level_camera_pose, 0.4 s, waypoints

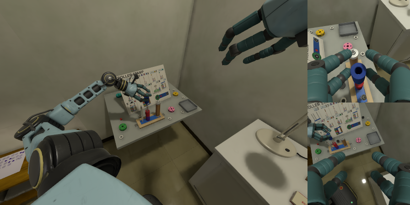R 200 73 264, -11 76 65, 99 0 16, 42, tips 19 -29 131, 19 29 131, -19 29 131, -19 -28 131. L -39 369 483, 81 56 19, 22 0 -97, 21, tips 19 18 131, 19 -19 131, -19 -19 132, -19 19 131. Base. Head 40 41. Camera 605, 0 66 75, 100 0 0
R550518316489576565599500516042t500500500i500500500m500500500r500500500 L490592371581556519522500403021t500500500i500500500m500500500r500500500 B500500500 E500500

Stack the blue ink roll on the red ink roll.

Rm500499499 L491592370581556517521500402021i500501501m500506499r500494498
